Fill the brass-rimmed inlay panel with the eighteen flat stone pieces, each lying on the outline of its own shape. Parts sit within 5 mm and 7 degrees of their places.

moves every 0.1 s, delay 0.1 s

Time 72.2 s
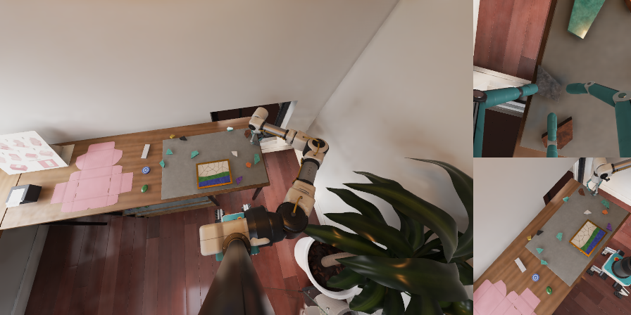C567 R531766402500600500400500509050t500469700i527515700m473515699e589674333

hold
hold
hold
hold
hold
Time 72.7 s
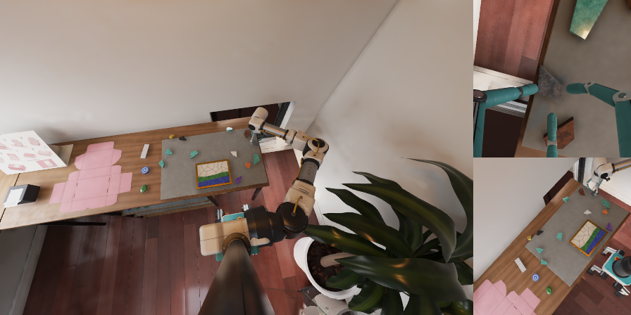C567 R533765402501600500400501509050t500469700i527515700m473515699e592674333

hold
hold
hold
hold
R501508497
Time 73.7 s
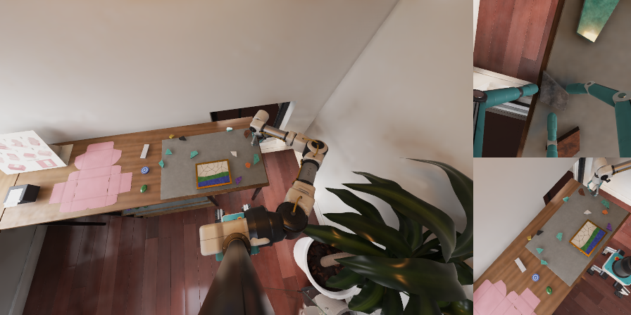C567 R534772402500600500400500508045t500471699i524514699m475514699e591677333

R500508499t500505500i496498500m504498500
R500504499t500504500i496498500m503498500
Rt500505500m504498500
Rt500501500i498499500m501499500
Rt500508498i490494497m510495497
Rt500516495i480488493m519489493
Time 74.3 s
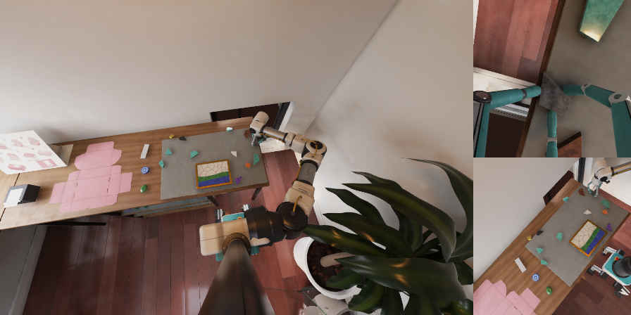C567 R534775402500600500400500508036t500476699i521512699m479512699e591678333

Rt500520493i475485490m524487491
R499498498
R499490498t500517495
R497481498500501500500i475485490
R491472493500505500500
R480469486499511500500
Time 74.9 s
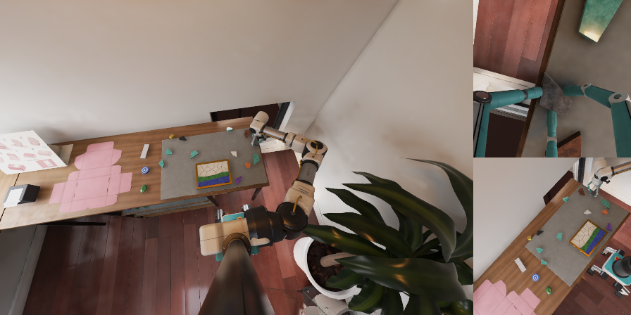C567 R534772402500600500400500509034t500478698i521513699m480511699e592677332

R462471474498520500500m524489491e495492505
R446474464498529500500e488497508
R434479456498535499500e481500511
R429484452497539499500e476504512
R427490450497540499500
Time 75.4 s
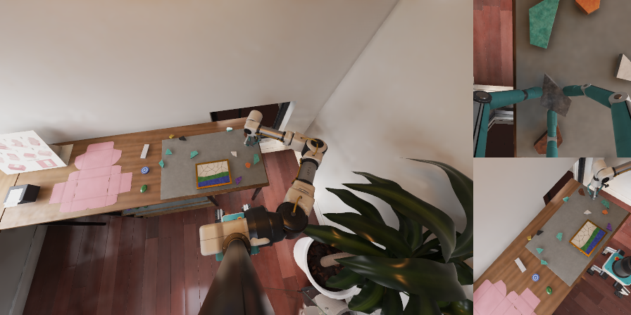C567 R518763391500600498408501539034t500478698i521513699m480511699e587676335

R427494450497541499500
R427497450497541498500
R427498450497541498500m524490491
R427498451497541498500
R427499450497541498500e450516510
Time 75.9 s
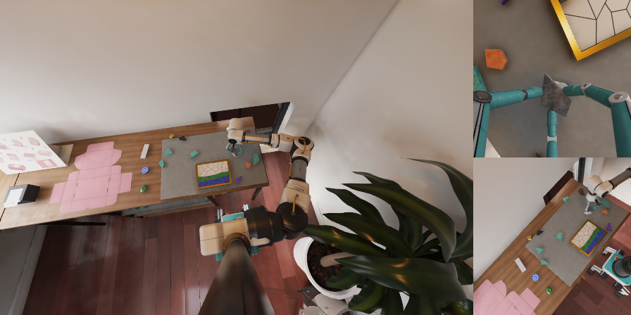C567 R490761372500600495441505580034t500478698i521513699m480511698e572681341

R427499450497541498500
R427499450497541497500
R427501450497541497500
R427502450497540496500
R427505450498540496500
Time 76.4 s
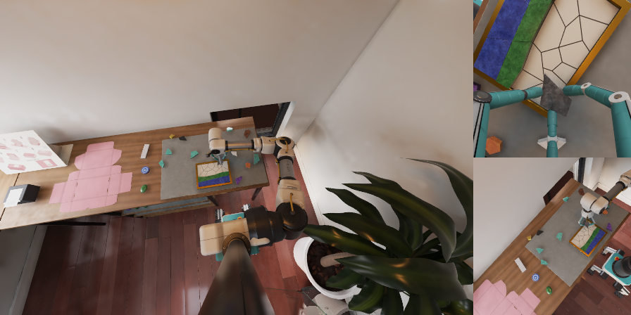C567 R462761354500600490490509599034t500478698i521512699m481512698e550688343

R429509452498539496500e436519491
R440513459499534497500
R455515468499526498500
R473512480499516499500
R486506489t500515496i474486491m524491492
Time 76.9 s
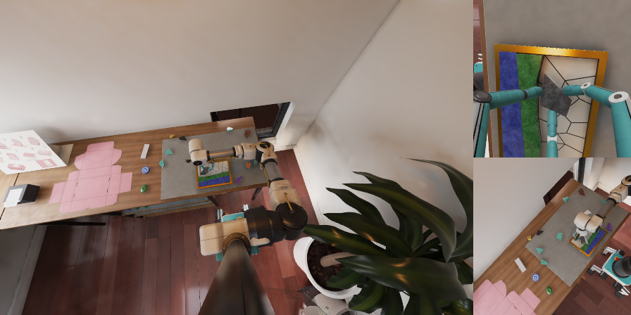C567 R440765339500599488535511593034t500478698i521512699m481512698e531695340

hold
hold
hold
hold
R500501499501501500500
R500503499502501501500
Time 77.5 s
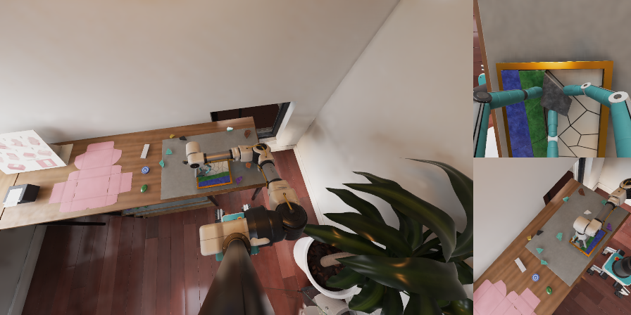C567 R438767337500599487539512591034t500478698i522513700m481512699e530696339

R500505499
R500506499i473486490
R499506499
R499506499
R499504499
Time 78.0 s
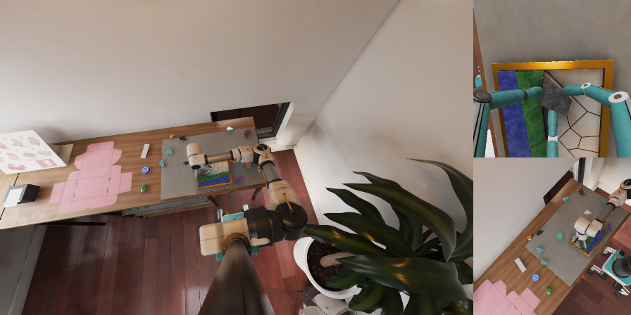C567 R438769337499599489540511591034t500478698i521513699m481512699e530697339

R499502498
R499501497
Rt500511497i479490493m518492494
R499500497t500504499i493497498m506497498
Rt500499500i501500500m499500500
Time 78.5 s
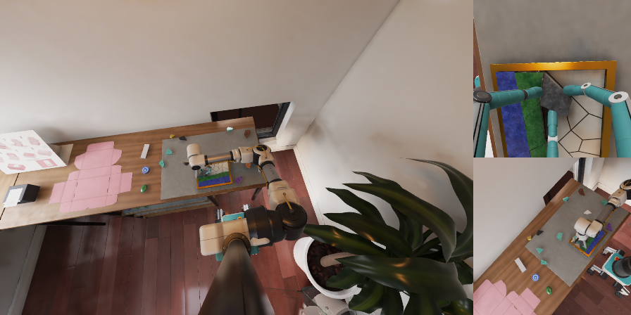C567 R438770337499599489540511591035t500478698i522513700m480512699e530698339

Rt500499500i501500500m499501500
Rt500498500i501500500m499501500
Rt500498500i501501500m499501500
Rt500497500i502501500m498501500
Rm498501500
Rt500497501m497501501
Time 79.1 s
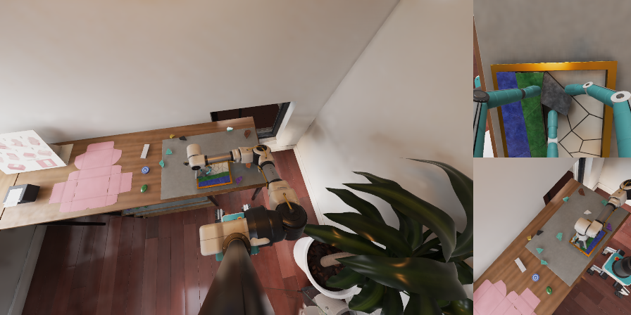C567 R438770336499599489540511591044t500472699i525515700m476515699e530698339

hold
Rt500498501
R500500499t500499500m499500500
R500498499t500499500
R500490499
R499481499
R499481499
hold
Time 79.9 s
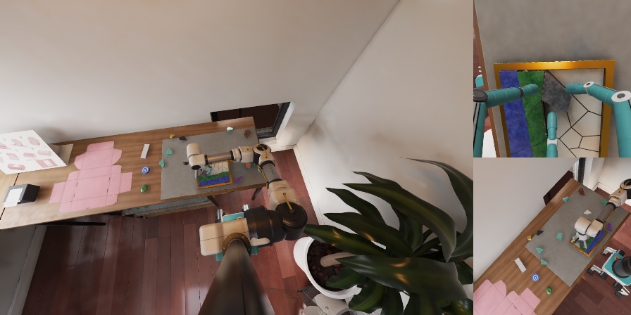C567 R438766336498599489540511591046t500471699i525515700m475515700e530696339

R500494499500500499500
hold
R499498499
hold
R500498500t500497500i502501500m497501500
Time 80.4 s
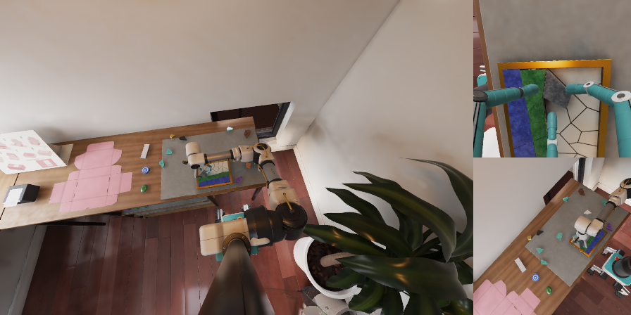C567 R438765336499599489540510591046t500471699i525515700m475515700e530696340

R506491506501496500500t500493500i506503500m494503500
R515485516501491501500
R529484532502483502500e529481512
R543489546502475502500
R552494557502470503500
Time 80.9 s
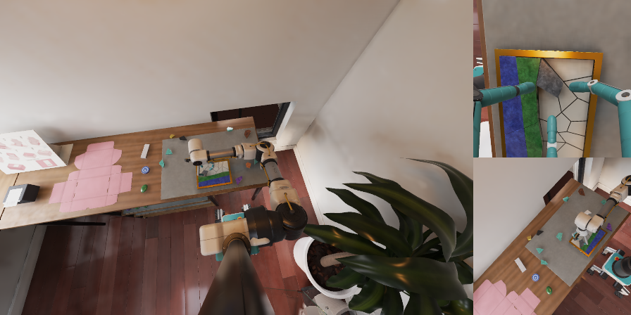C566 R445761344499600491526509596059t500464699i531518700m469518700e537691342

R557497562502467503500
R558498564502466502500
R558498563503466502500
R558498563503466502500
R559498564503466502500e537481501
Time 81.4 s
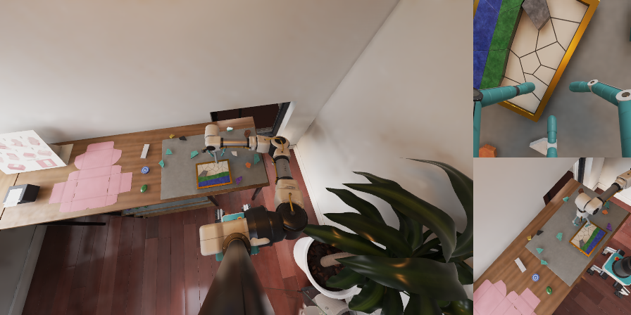C567 R467761369499600493483507598059t500464699i531518700m469518700e555685344

R559499563503465501500e532480501
R559499564503465501500
R558498564503465501500
R559499564503466501500
R558502563503466501500
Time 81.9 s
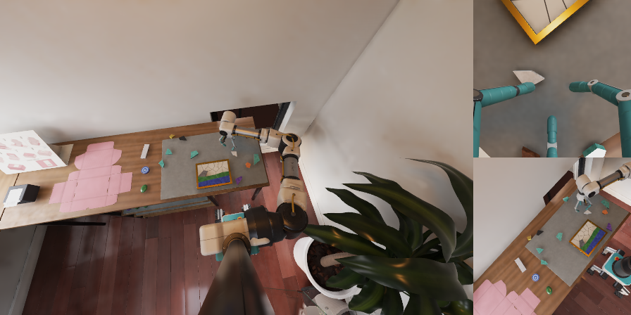C567 R489761393500600496441503581059t500464699i531518700m469518700e565678344

R559506563503465500500
R559510563503465500500
R557513562503466500500
R548516552503471500500
R536516539503478500500
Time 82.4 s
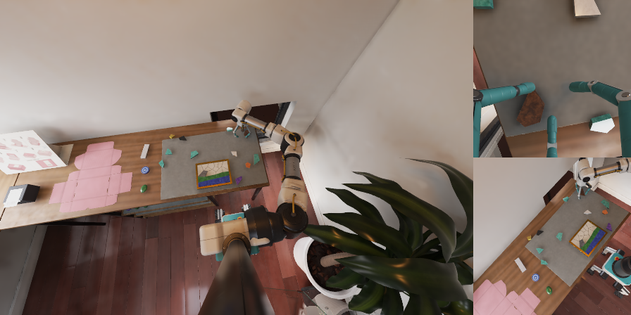C567 R511765418500600498412500548059t500464699i531518700m469518700e564677344

R522512523502486499500
hold
hold
hold
hold
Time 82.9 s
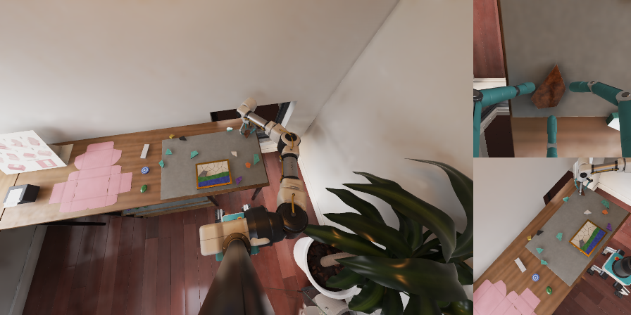C567 R517768424500600500407500537059t500464699i531518700m469518700e562678344

hold
R499507499e494500501
R498514499t500502500i498499500m502499500e492505499
R498518500t500504500i494497499m506497499e489507499
R498516499t500502500i498499500m502499500
R499510499t500505500i496497500m504498500
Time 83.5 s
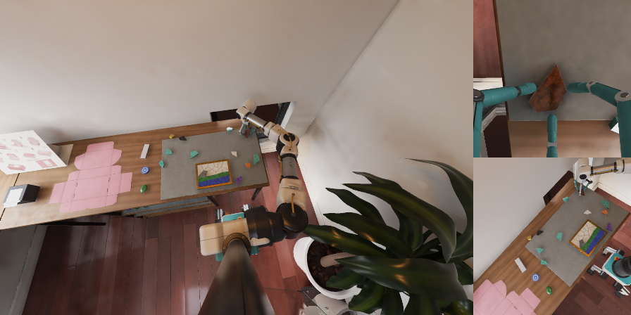C567 R517773424500600500407500537052t500467699i527516699m473516699e560679344

Rt500505500i496498500m504498500
Ri496497500
Rt500501500i498499500m501499500
Rt500507498i491494497m509495497
Rt500513496i483490494m517490495
Rt500517495i478487493m521487493
R500497498
R500490498i480488494
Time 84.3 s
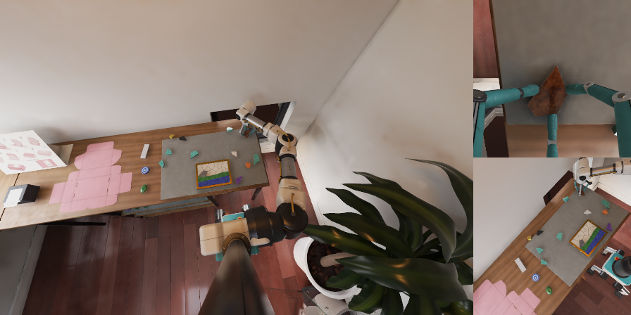C567 R517775424500600500407500537045t500471698i524515699m475515699e559680344

R499481497
R493472490501502500500
R485469480500505500500
R471470462500511500500
R458473447500515500500e521494496
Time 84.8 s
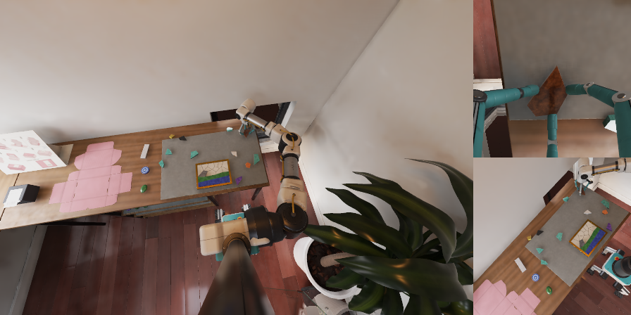C567 R513766419500600500409500541045t500471698i524515699m475515699e565677344

R449479436500519500500e517497496
R446484431500520500500
R444490428499521500500
R444495428499521501500
R444497428499521501500
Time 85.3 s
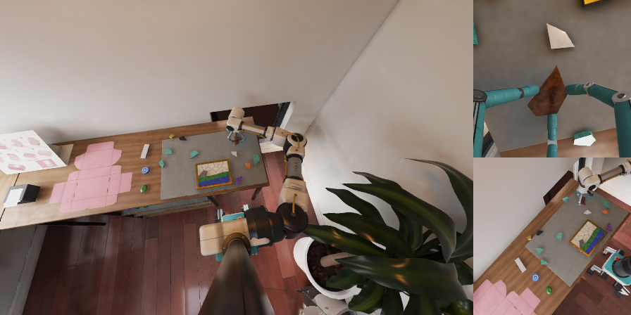C567 R493761395501600501422500563045t500471698i524515699m475515699e568678343

R444498428500521501500e484513501
R444499428500521500500e477513502
R444499428500521500500e472514502
R444502428499521500500e467517501
R444505428499521500500
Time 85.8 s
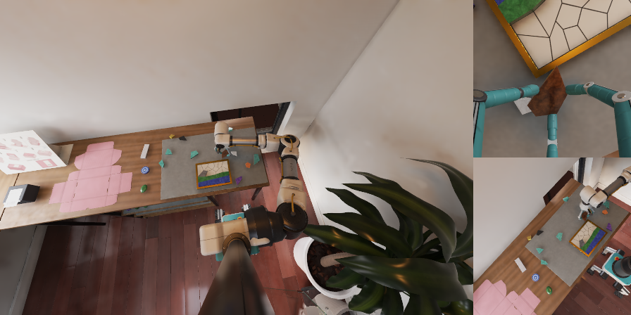C567 R472761368500600501442500582045t500471698i524515699m475515699e560683344

R444508428499521500500
R446510431500521500500
R454514441500518501500i480487494
R465515454500513501500
R478512472500508501500
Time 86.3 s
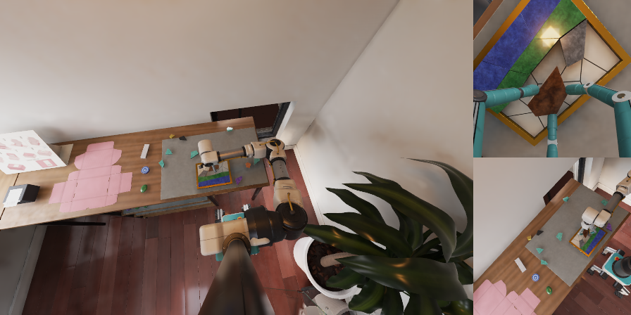C567 R453765345500600501464500593045t500471698i524515699m475515699e545692342

hold
R496502494
hold
R499499498
hold
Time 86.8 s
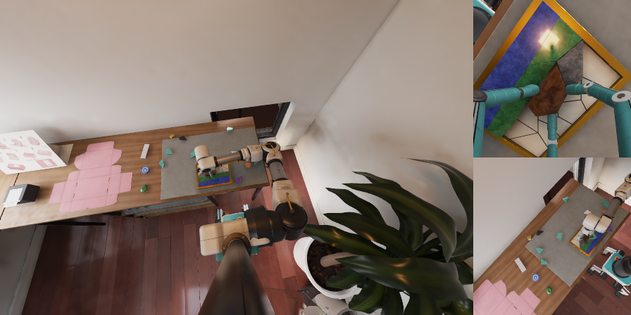C567 R451767341500600500468500595045t500471698i524515699m475515699e543694341

R499499499
R500502499500500501500
R500505499499499502500
R500505499
R499504498
R498501497
R497500496t500511498i485490496m516490496
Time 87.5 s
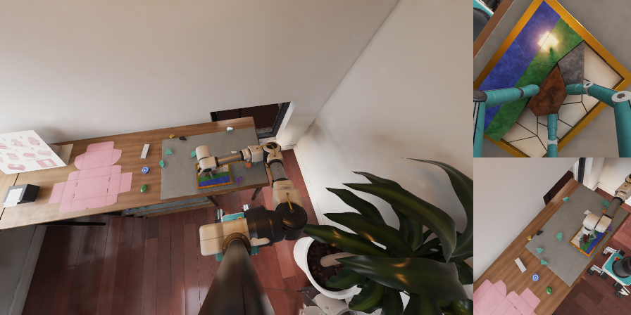C567 R450769341498600499467500594045t500471698i524515699m475515699e543695341

R497500497t500504499i495496499m505497499
Rt500499500i501500500m499500500
Rt500499500i501501500m499501500
Rt500499500i502501500m499501500
Rt500498500i502501500m498501500
